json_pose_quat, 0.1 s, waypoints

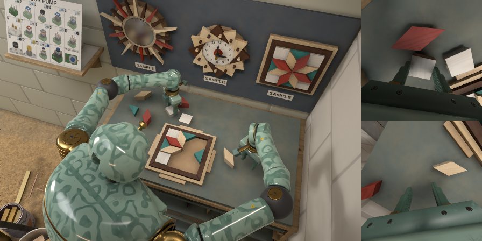R 578 -182 112, 0 0 -100, 16 99 0, 47. L 599 292 51, 0 0 -100, -30 -95 0, 54. Base. Camera -41 -374 1136, 45 42 -79, 70 -72 1
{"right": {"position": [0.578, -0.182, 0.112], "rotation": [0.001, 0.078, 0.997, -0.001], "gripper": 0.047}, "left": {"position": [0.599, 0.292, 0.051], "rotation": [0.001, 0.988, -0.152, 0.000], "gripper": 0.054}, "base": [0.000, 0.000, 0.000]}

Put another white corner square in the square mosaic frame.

{"right": {"gripper": 0.048}, "left": {"position": [0.596, 0.288, 0.071], "rotation": [-0.001, 0.988, -0.152, 0.005], "gripper": 0.044}}
